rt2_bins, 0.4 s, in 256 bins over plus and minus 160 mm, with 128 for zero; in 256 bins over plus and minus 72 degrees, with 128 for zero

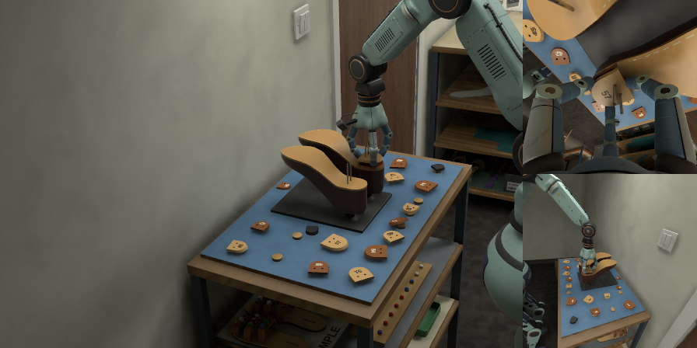R 453 -175 152, -4 0 -100, 51 -86 -2, 51, tips 0 -34 146, 29 16 146, -29 17 146. Base. Camera -193 1382 1001, 48 -75 -47, -86 -50 -7

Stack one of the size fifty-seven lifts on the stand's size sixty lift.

0 128 128 121 128 128 128 189 128 128 128 128 128 128 128 128 128 128 128 128
